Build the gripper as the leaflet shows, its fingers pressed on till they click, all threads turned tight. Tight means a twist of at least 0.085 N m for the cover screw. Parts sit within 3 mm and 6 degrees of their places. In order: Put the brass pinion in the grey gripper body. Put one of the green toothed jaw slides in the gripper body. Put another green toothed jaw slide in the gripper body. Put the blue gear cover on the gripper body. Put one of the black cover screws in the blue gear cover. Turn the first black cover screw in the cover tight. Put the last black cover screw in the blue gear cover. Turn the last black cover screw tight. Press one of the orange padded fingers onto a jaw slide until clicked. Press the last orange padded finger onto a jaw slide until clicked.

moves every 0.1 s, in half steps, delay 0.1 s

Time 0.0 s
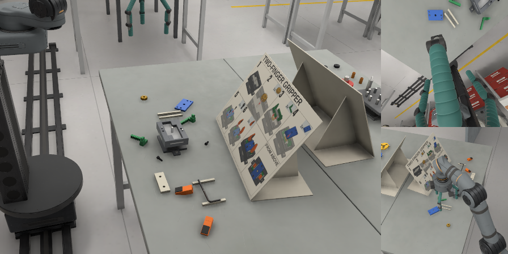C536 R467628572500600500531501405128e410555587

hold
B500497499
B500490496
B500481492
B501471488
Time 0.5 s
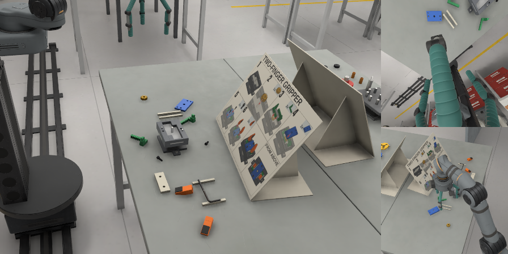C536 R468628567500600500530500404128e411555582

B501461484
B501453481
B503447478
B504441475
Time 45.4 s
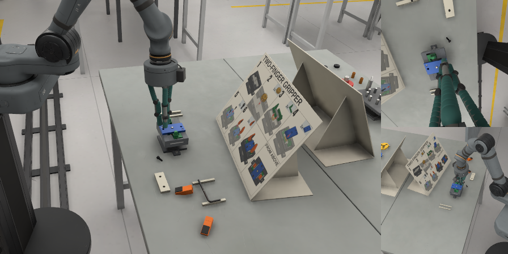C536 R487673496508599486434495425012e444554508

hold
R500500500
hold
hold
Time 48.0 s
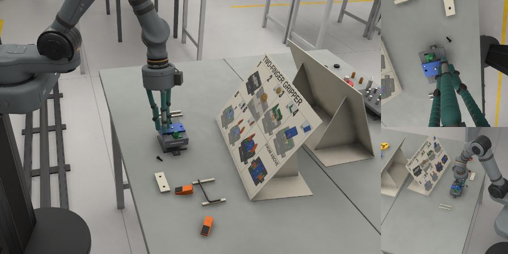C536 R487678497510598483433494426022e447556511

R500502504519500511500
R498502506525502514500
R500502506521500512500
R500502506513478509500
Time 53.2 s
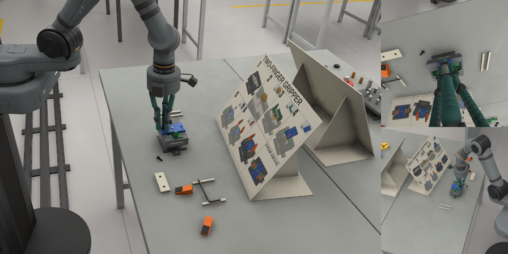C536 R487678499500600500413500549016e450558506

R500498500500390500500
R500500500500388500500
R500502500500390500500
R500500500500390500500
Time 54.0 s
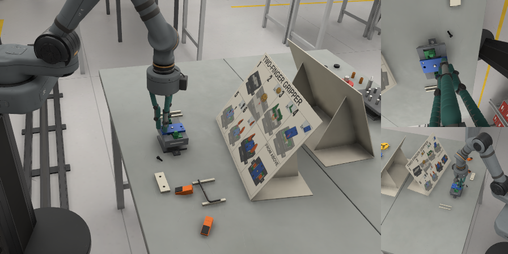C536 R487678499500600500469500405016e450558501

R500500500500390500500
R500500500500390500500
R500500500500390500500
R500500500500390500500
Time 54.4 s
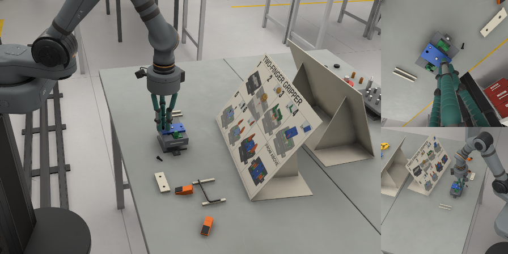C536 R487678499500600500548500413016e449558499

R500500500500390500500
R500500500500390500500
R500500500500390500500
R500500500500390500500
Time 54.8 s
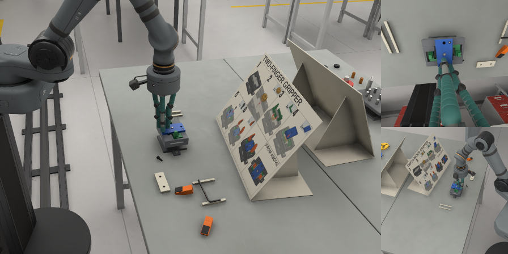C536 R487678499500600500594500467016e449558497

R500500500498390500500
R500500500498388500500
R500500500500390500500
R500500500500390500500
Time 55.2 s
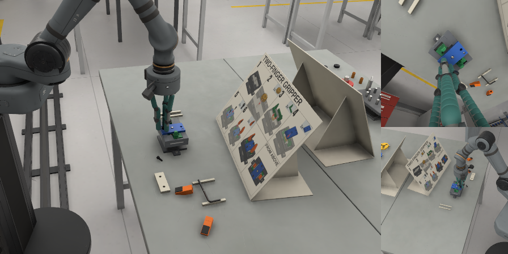C536 R487678499500600500588500547016e448559495

R500500500500388500500
R500500500500410500500
R500500500500450500500
R500500500500478500500
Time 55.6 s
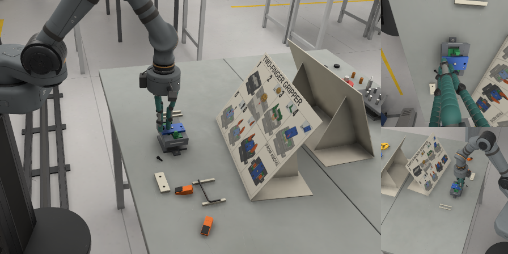C536 R487678499500600500537500593016e448559494

R500500500500486500500
R500500500500486500500
R500500500500486500500
R500500500500486500500
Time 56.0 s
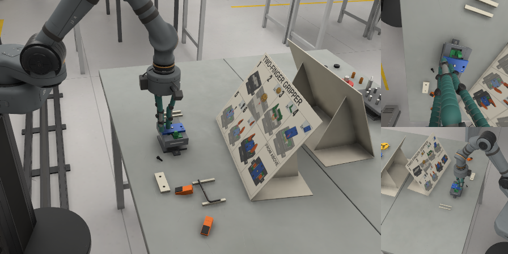C536 R487678499500600500525500597016e448559494

R500500500500486500500
R504500498500486500500e493512483
R502500498500486500500e479528468
R494500500500488500500e470528470
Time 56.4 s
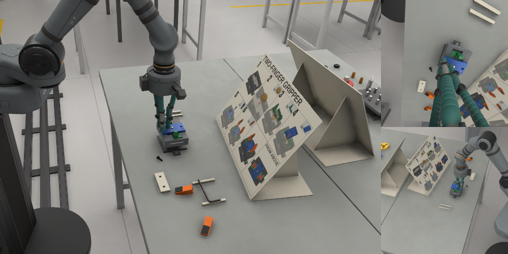C536 R487678499500600500515500599016e446562491

R492498505
hold
hold
hold
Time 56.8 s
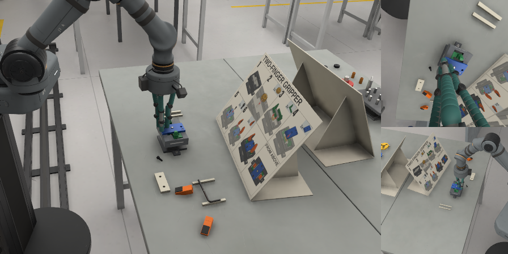C536 R486678500500600500510500599016e443564489

hold
hold
hold
R502502500500500500484
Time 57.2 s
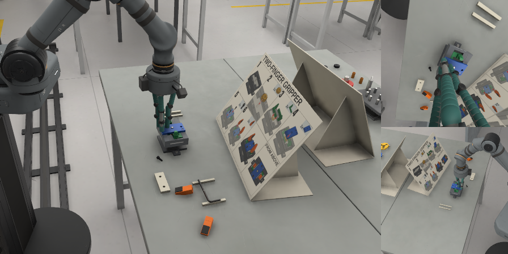C536 R486678499500600500511500599016e443564489

R502502498500508500500
R502500498500546500500
R500500502500586500500e496504498
R500500500500486500500
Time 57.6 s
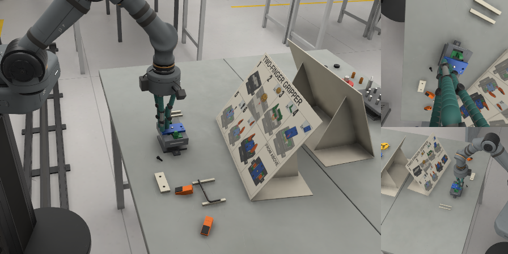C536 R487678499500600500533500594009e443565489

hold
hold
hold
hold
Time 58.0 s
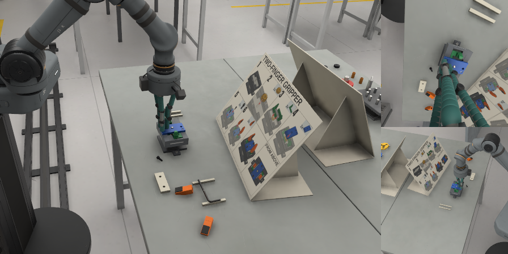C536 R487678499500600500519500598008e443565488

R500500500500500500510
R500500500500500500507
hold
hold
hold
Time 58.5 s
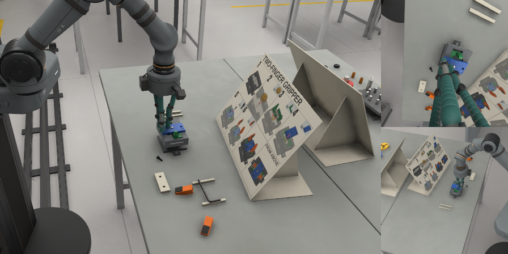C536 R487678499500600500519500598016e443565488

R500500502
R498498502
R498498502500504500500
R500500500500508500500
hold
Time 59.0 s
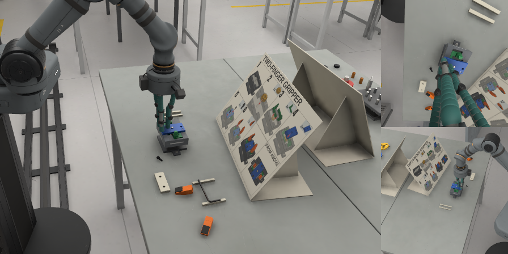C536 R486678499500600500521500598016e443565489

hold
hold
R500500500500546500484
R500500500500592500500
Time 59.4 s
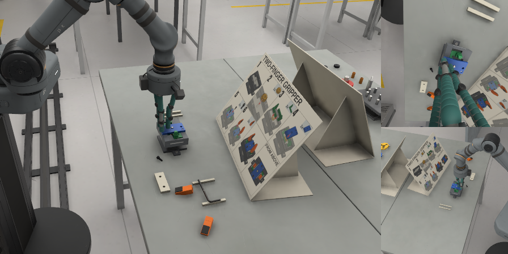C536 R487678499500600500526500597016e443565489

R500500500500610500500
R500500500502610500500
R500500500502610500500
R500500500500612500500
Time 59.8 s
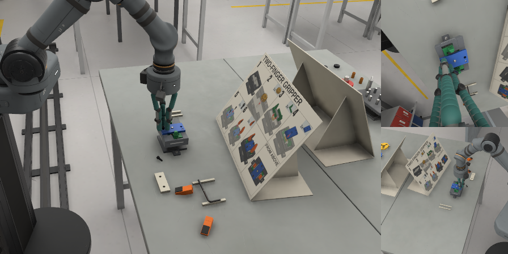C536 R487678499500600500588500548010e444564489

R498500502500612500500
R500498502500610500500
R500498502502610500500
R500498502502612500500
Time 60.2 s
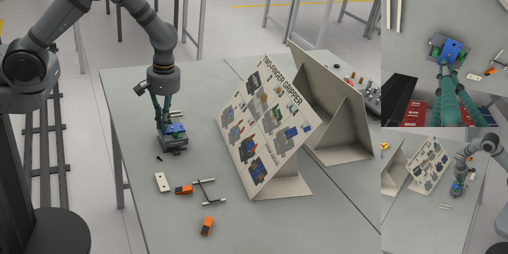C536 R487678499500600499595500468009e444564490

R500498502502610500500
R500498502502610500500
R500498502502610500500
R500498502502610500500
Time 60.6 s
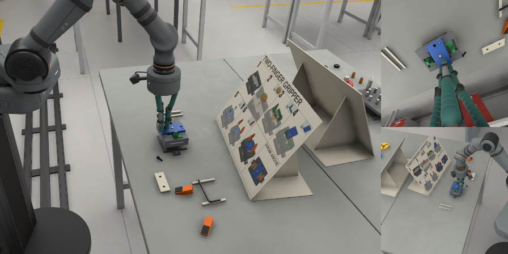C536 R487678499500600500540500408009e445563490

R500498502500610500500
R500498502500610500500
R500498502502610498500
R498498502502612498500
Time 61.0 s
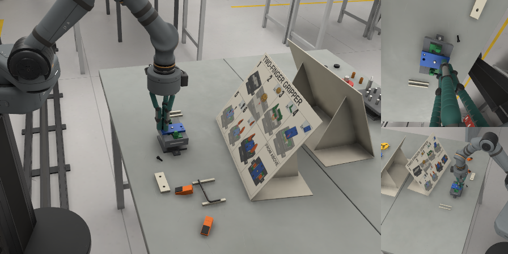C536 R487678499499600500460500408008e445562491

R500498502502610500500
R500498502500610500500
R500498502500612500500e498500500
R500498502502610500500
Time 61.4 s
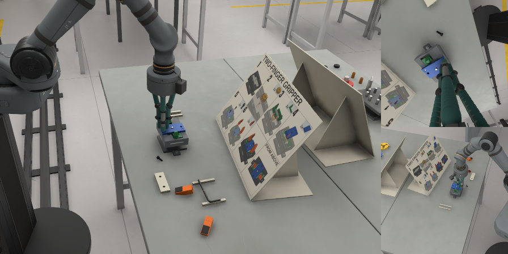C536 R487678499500600499402500478008e446562491

R498498502502608500500
R498498502500610500500
R500498502500610500500
R498498502502610500500
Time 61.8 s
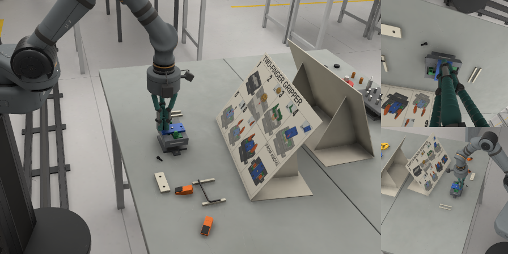C536 R487678499500600500418500557008e446561492

R498498502502610500500
R498498502500604500500
R498498502500566500500
R498498502500516500510
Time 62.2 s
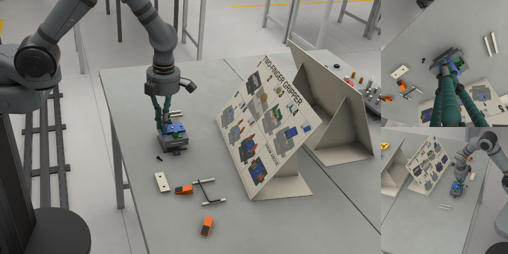C536 R487678499500600500473500596009e447560493

R498498502500458502507
R500498502500412502500
R500500500500392500500
R500500498500390500500
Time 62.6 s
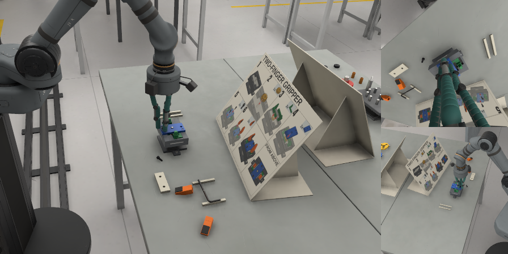C536 R487678499500600500436500577016e446561492

R500500498500388500500e493506491
R500500500500388500500
R500500500500388500500
R500500500500388500500
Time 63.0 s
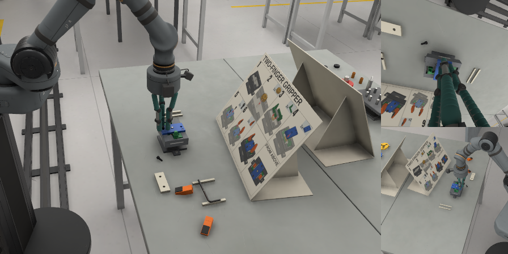C536 R486678499500600500400500505016e446562491

R500500500500388500500
R500500500500392500500
R500500500500390500500
R500500500498390500500
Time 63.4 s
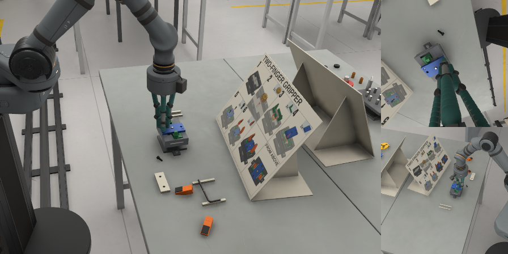C536 R487678499500600500437500422016e445562491

R500500500498390500500
R500500500500390500500
R500500500500390500500
R500500500500388500500
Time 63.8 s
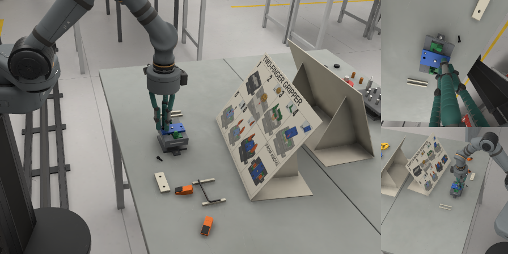C536 R486678499500600500504500400016e445562490

R500500500500390500500
R500500500498390500500
R500500500498390500500
R500500500500390500500e498508494
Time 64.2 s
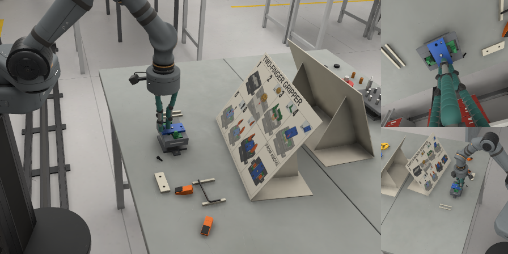C536 R486678499500600500577500436016e445563490

R500500500500388500500
R500500498498390500500
R500500500498390500500
R500500502498388500500
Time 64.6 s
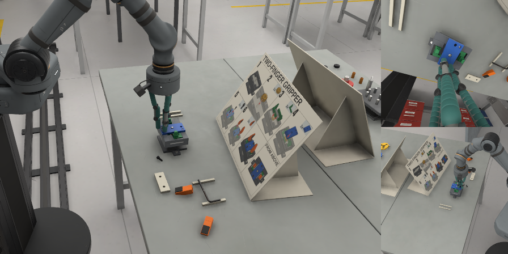C536 R487678499500600500597500523016e444563490

R500500500500390500500
R500500498500390500500
R500500500498390500500
R500500500498396500500
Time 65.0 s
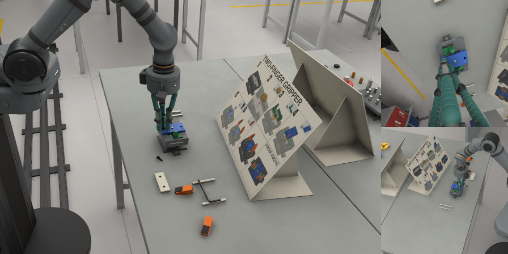C536 R487678499500600500558500582016e444564489

R500500500500436500500
R500500500500476500500
hold
hold
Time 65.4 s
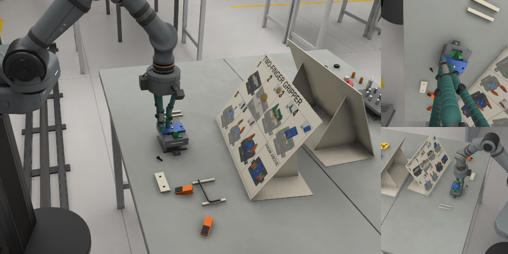C536 R487678499500600500521500598016e444564489

R500500500500548500484
R500500500500592500500
R500500500500608500500e498504498
R500500502502610500500
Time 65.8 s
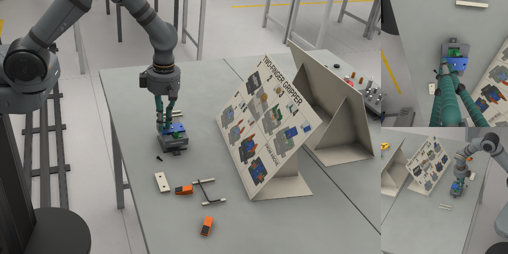C536 R487678499500600500561500580010e444564489

R498500502502612500500
R500500502502610500500
R500500502502610500500
R500500502502610500500
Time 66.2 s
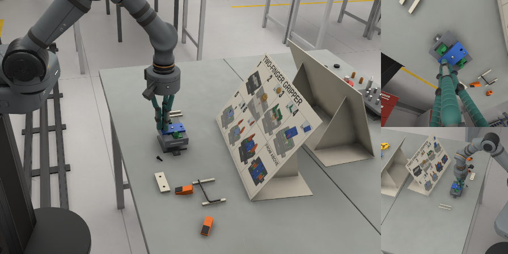C536 R487678499500600500600500509009e444564489

R500500502502612500500
R500500502502612500500
R500500502502610500500
R500500502502610500500
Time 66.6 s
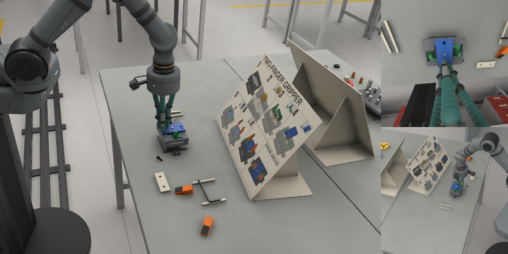C536 R487678499500600500574500432009e445563490

R500500502502610500500
R500500502502610500500
R500500502502612500500e498500498
R500500502502612500500
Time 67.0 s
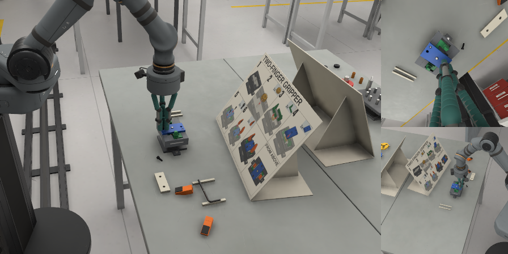C536 R487678499500600500489500401009e445563490

R498498502502610500500
R500498502502610500500
R500498502502610500500
R498498502502610500500
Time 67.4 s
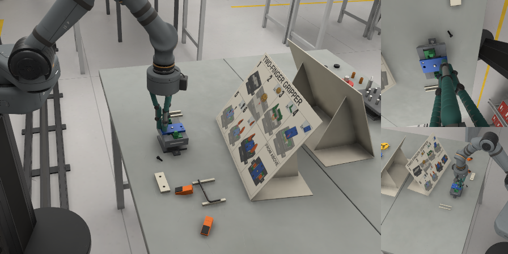C536 R487678499500600500426500433009e445562491

R498498502500610500500
R498498502500610500500
R498498502500610500500e498500500
R498498502502612500500
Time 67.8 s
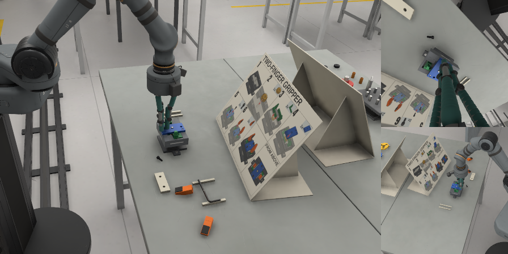C536 R487678499500600500400500508009e446562491

R498498502502612500500
R498498502502610500500
R498498502500610500500
R498498502500604500500
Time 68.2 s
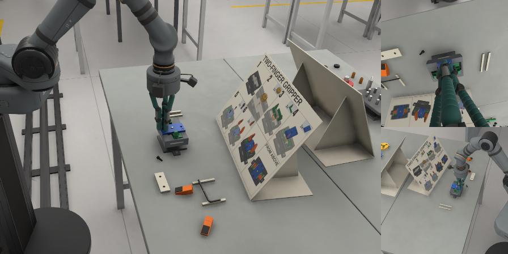C536 R487678499500600500439500579009e446561492

R498498502500566500500
R498498502502516500510
R498498502500458502507
R500498502500412502500
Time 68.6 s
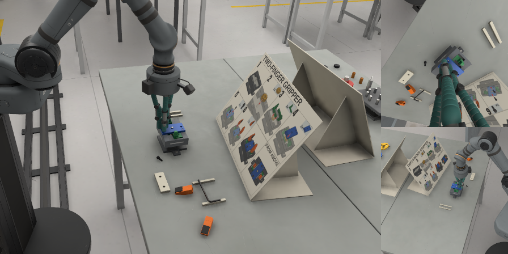C536 R486678499500600500469500595012e446561492

R502500500500392500500
R500502498500388500500
R500500498500390500500
R500500500500390500500
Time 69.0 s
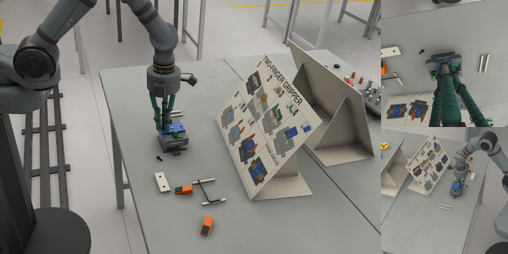C536 R486678499500600500410500544016e446561492

R500500502500390500500
R500500500500388500500
R500500500500388500500e493506493
R500500500500388500500
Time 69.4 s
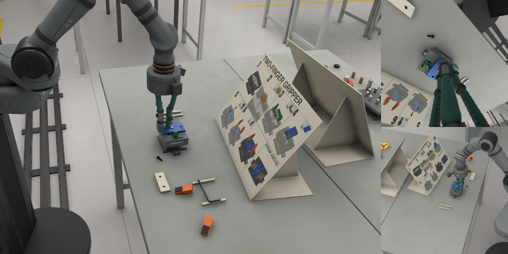C536 R486678499500600500407500463016e445562491

R500500498500390500500
R500500500500390500500
R500500500500390500500
R500500500500388500500
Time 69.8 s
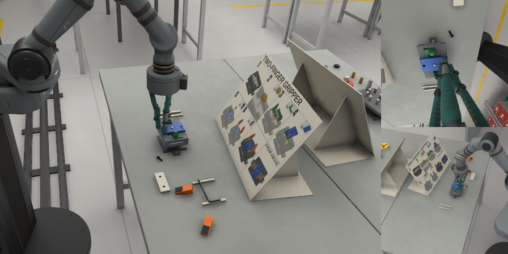C536 R486678499500600500463500407016e445563490

R500500500498388500500
R500500500498390500500
R500500500500390500500
R500500500500390500500
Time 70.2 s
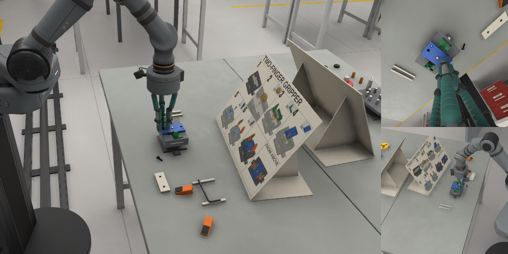C536 R486678499500600500544500410016e445563490

R500500500500388500500
R500500500498388500500
R500500500498390500500
R500500500500390500500
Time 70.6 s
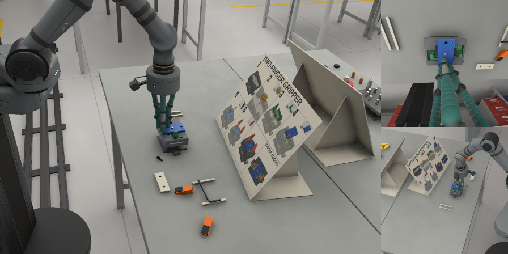C536 R486678499500600500596500472016e444563490

R500500500500388500500
R500500500498390500500
R500500500498388500500e496506496
R502500500500390500500
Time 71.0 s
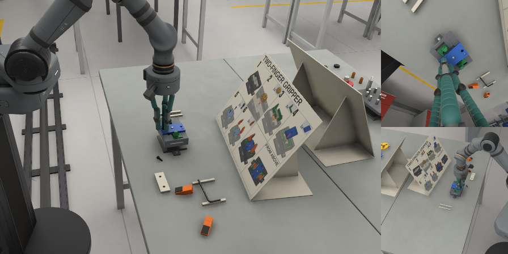C536 R487678499500600500580500560016e444564490

R500500498500390500500
R500500500500396500500
R500500502498434500500
R500500500500476500500
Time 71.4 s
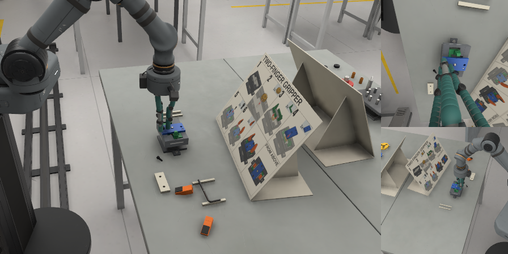C536 R486678499500600500526500597016e444564489

hold
hold
R500500500500546500484
R500500502500592500500
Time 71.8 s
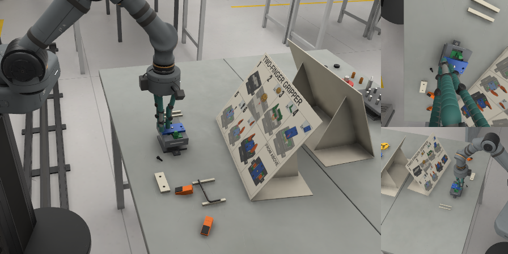C536 R486678499500600500534500594015e444564489

R500500502500610500500
R500498500500610500500
R500498502502612500500
R500498502502612500500
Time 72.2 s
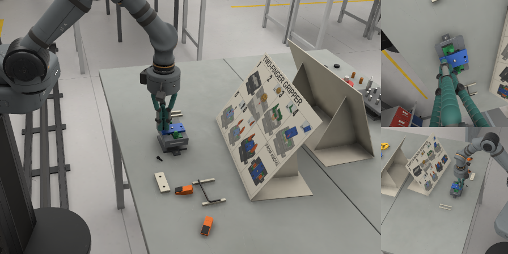C536 R487678499500600500587500549009e444563490

R500498502502612500500e498502498
R500498502500610500500
R498498502502610500500
R500498502502610500500
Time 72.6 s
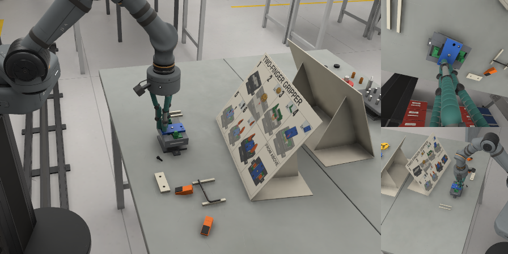C536 R487678499500600499591500458009e444563490

R500498502502612500500
R500498502502610500500
R498498502502610500500
R498498502502612500500
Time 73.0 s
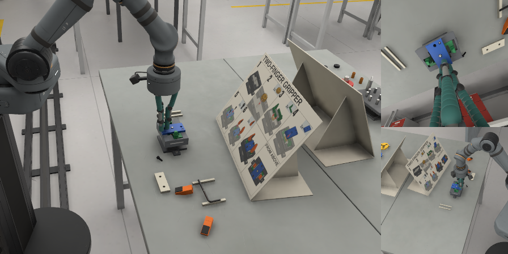C536 R487678499500600500531500405009e445563490

R498498502502612500500
R500498502500610500500e498502498
R500498502500610500500
R498498502502610498500
